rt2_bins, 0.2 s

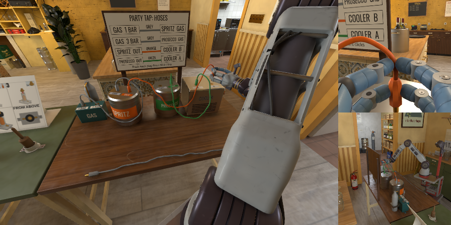R 760 -500 263, 100 -3 3, -3 -100 1, 1, tips 18 -8 147, 18 9 147, -18 13 146, -18 -12 145. Base. Head -35 38. Camera 299 141 547, 65 -45 -62, -57 -82 0

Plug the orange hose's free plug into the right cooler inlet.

0 128 128 128 128 128 128 255 128 128 128 128 128 128 128 128 128 128 128 128 128 128 128 128 128
